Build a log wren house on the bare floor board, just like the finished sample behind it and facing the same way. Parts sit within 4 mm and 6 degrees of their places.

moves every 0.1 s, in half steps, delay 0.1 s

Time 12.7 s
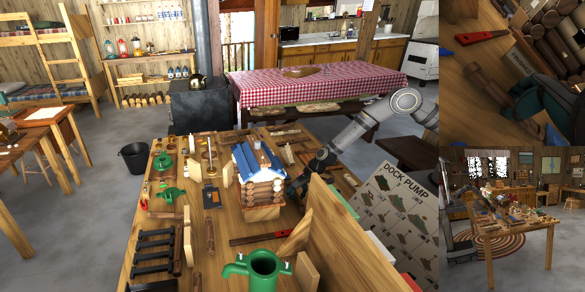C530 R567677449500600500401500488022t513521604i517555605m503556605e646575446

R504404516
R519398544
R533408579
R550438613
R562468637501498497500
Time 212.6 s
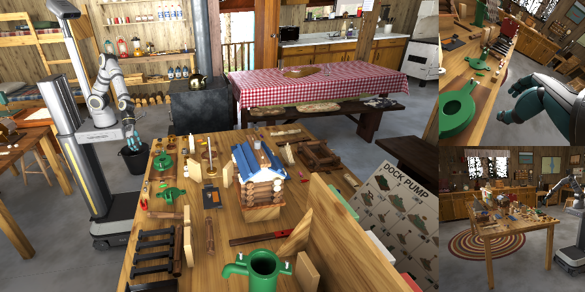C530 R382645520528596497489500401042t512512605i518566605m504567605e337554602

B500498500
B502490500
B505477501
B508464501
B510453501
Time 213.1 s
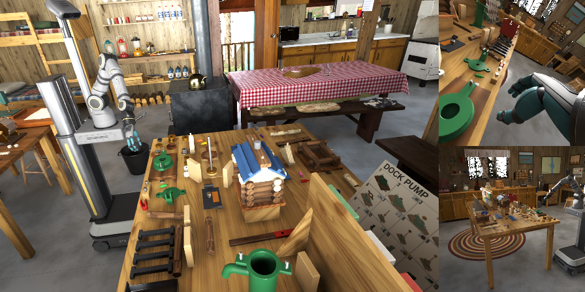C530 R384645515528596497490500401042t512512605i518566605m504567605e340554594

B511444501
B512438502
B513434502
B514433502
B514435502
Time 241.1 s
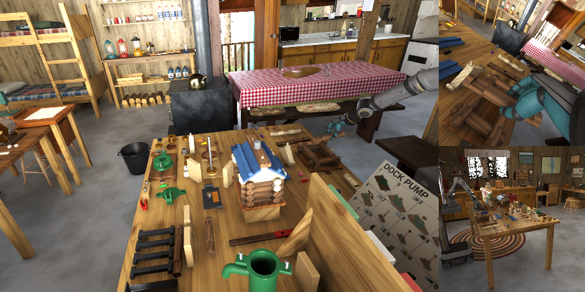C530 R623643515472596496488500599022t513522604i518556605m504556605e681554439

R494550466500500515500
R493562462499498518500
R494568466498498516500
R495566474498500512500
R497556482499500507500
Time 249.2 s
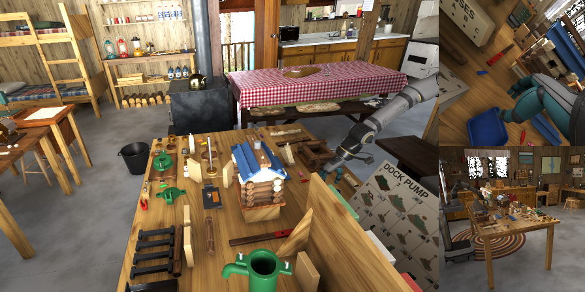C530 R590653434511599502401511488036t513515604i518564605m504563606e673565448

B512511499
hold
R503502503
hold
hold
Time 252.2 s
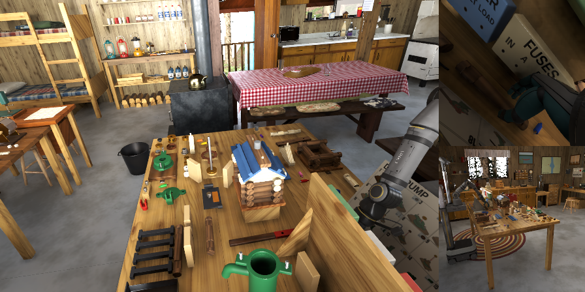C530 R587677379511599501402511487036t513515604i518564605m504563606e649567408

R489538494
R492522497
hold
hold
hold
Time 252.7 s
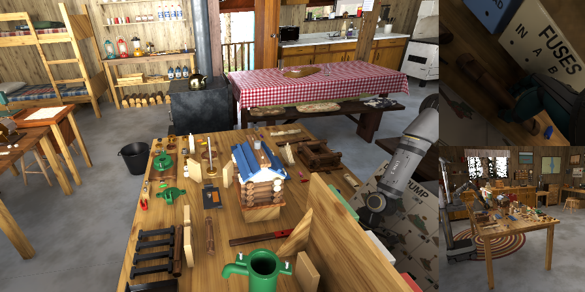C530 R587681379511599501401511487036t513515604i518564605m504563606e646571408

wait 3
R493500499
hold
hold
R495500498
hold
hold
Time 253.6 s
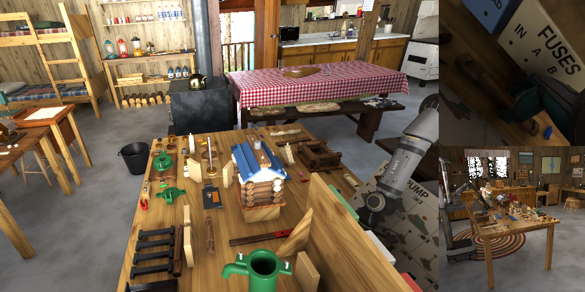C530 R586680379511599501401511487036t513515604i518564605m504563606e646571408

hold
Rt500506500i500494500m500494499
hold
Ri500494500m500494500
Rt500505500i500494500m500495500
Rt500499500i500494500m500498500
Rt500504499i500497499m500499499
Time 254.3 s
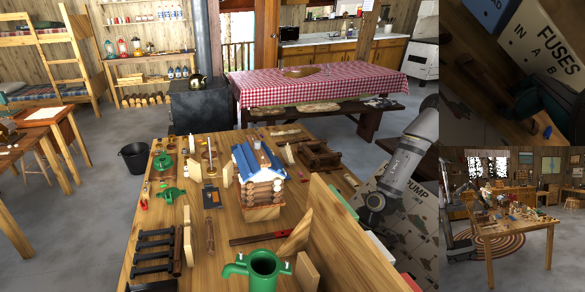C530 R586680379511599501401511487024t513520605i518557606m504557606e646570408

Rt501510498i499495498m500498499
Rt502517495i499493497m500496498
R497490497i499492498
R499470498t501515496i500490497m500495498
R505444502m500494498
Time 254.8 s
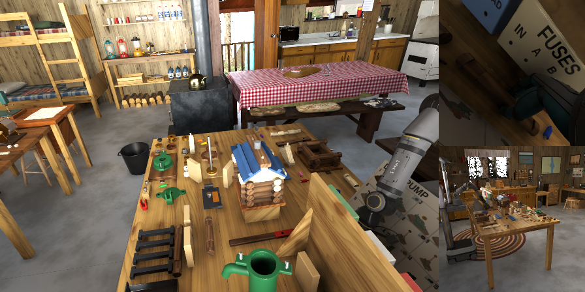C530 R586680379511599501401511487022t513522604i517557605m503557605e647569407

R513422510i500489497
R515412535
R514412570
R508424605
R499440633
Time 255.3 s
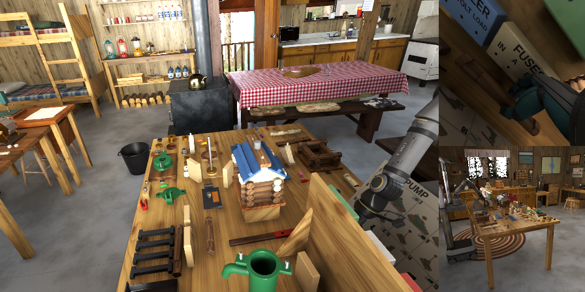C530 R589662388510599501401510487022t513521604i518556605m503556605e658559414

R494456650e569492627
R489468659
R488474661
R489476663
R496480665
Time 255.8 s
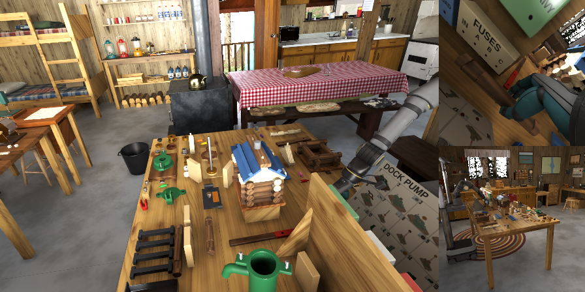C530 R588654419511599501401511487022t513521604i518556605m503556605e668561437

R505486665
R515490665e579550601
R523492664e582554591
R530494663e580558581
R532494664e573560569
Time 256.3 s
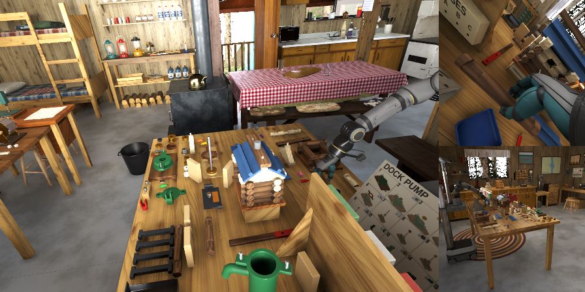C530 R590652448511599500401511487022t513521604i518556605m503556605e681570455

R532496664502500499500e564562560
R532496664e552564552
R533496662e540564544
R533496660e526564537
R531496652e513564531
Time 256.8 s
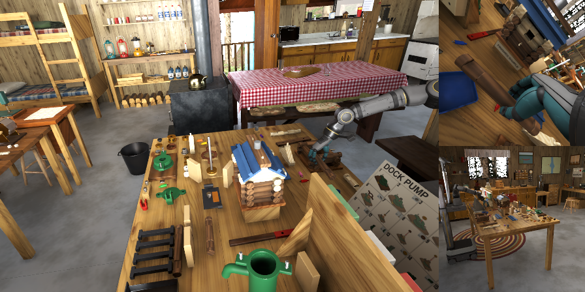C530 R598650484511599501401511487022t513521604i518556605m503556605e689582465

R529496640
R525498622
R521498602
R516498574
R509500542
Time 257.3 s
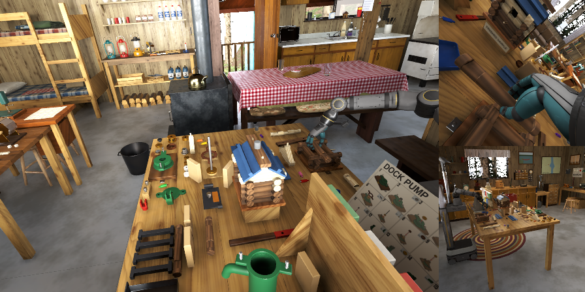C530 R603649506511599501401511487022t513521604i518556605m503556605e686591468

hold
hold
hold
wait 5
R501500497
hold
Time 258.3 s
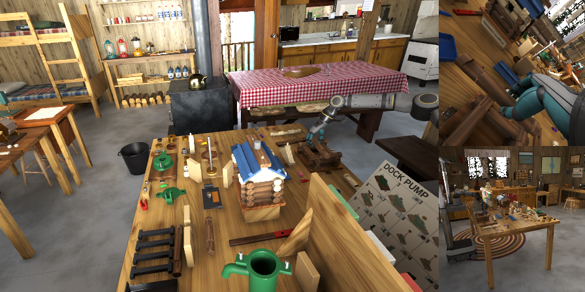C530 R604649511511599501401511487022t513521604i518556605m503556605e685592468

hold
R498502496
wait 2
B500491500
Rt500514496 B500476499
B500462499
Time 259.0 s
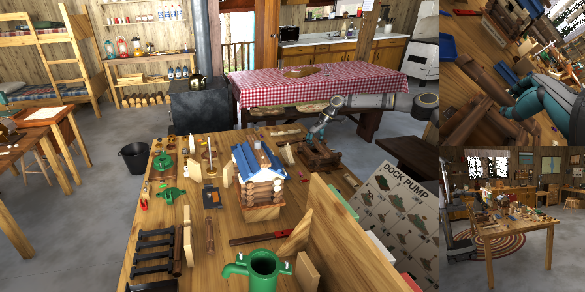C530 R604648512511599502401511487022t513521604i518556605m503556605e684592472

B500459499
B500468499
B500484499
hold
hold
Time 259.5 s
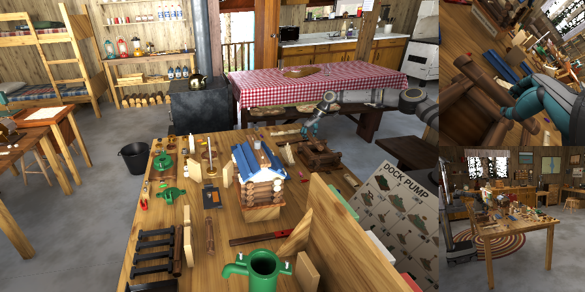C530 R603649528511599501401511487022t512521604i518556605m503556605e684592485

hold
hold
hold
hold
hold
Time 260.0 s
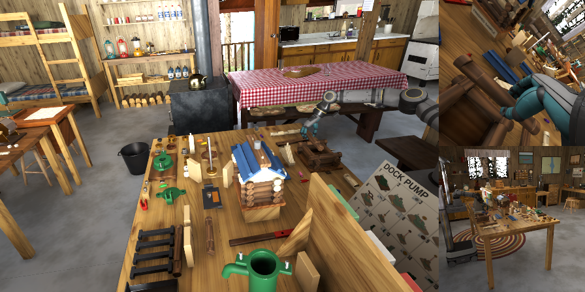C530 R602649527511599501401511487022t512521604i518556605m503556605e683592484

hold
R499518498497502499500
R499534498
R499542498495502498500
R499540498495502498500
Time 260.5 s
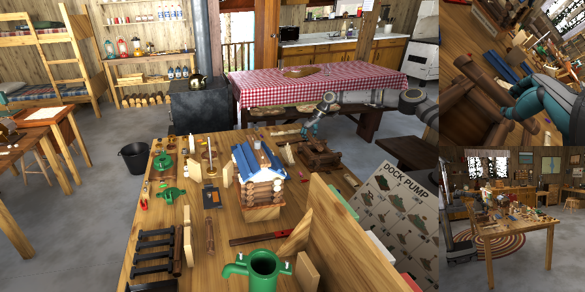C530 R602651528511599500401511488022t512521604i518556605m503556605e682594485

R498528496
hold
R498508496
hold
hold
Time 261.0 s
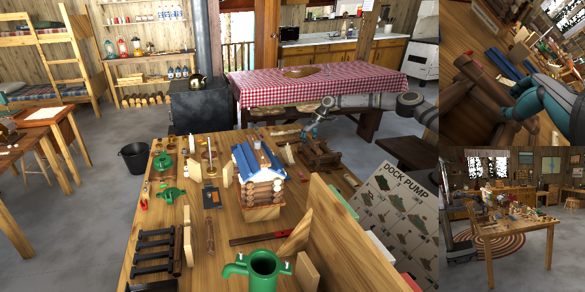C530 R602656528512599498401512488022t512521604i518556605m503556605e682596485

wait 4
R499502498
hold
hold
hold
R498512496
R498522496t502515496
R498528496501500497500
R499530498
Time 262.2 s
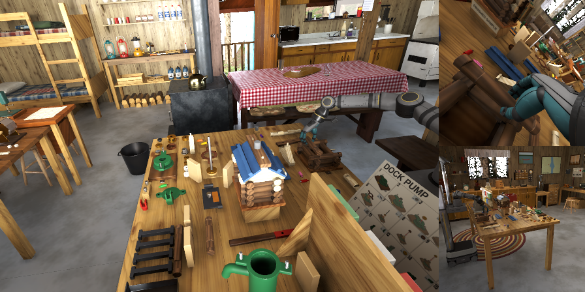C530 R602658528512599498401512488022t512521604i518556605m503556605e681597485

R499528498
R499526498
R498522496
R498518496
R498512496
